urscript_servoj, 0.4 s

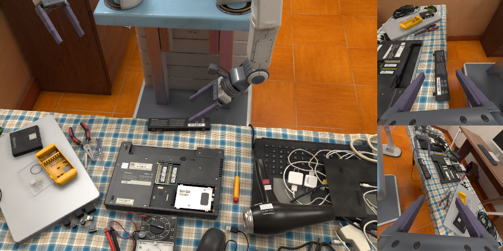R joints 76 15 142 46 63 -6, 473 -312 895, 53 54 -66, 85 -40 35, 80. L joints 15 55 134 89 48 -12, 570 76 707, 8 -74 -66, -99 -10 0, 80. Torso joints 603. Camera 1409 212 1655, -63 -12 -77, -13 99 -4
servoj([1.3243, 0.2681, 2.4798, 0.8054, 1.0954, -0.1045]) # right
rq_move(0) # right
servoj([0.2563, 0.9639, 2.3301, 1.5532, 0.8308, -0.2024]) # left
rq_move(0) # left
set_torso([0.603])

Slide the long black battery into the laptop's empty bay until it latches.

servoj([0.1282, 1.1062, 2.2662, 1.7468, 0.8615, -0.3043]) # left
rq_move(38) # left
